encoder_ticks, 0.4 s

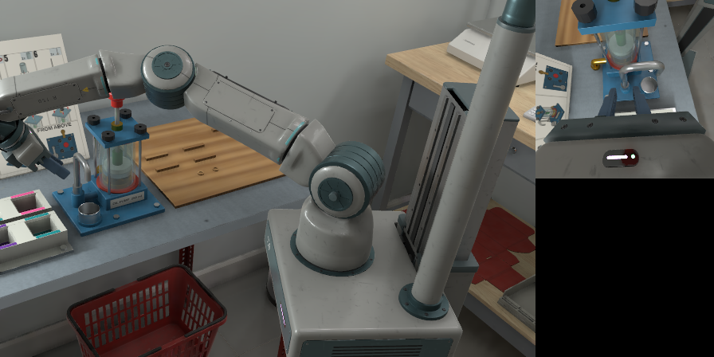R joints -146 -72 -123 54 112 -115 -19, 598 -220 967, -58 -31 -76, -46 89 -1, 29. Torso joints 554. Base. Camera 405 967 1750, -17 -82 -55, -99 13 12
391,1228,645,2667,3324,744,1837,29,554,0,0,2048

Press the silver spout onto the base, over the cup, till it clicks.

365,1309,656,2584,3388,744,1783,60,555,0,0,2048
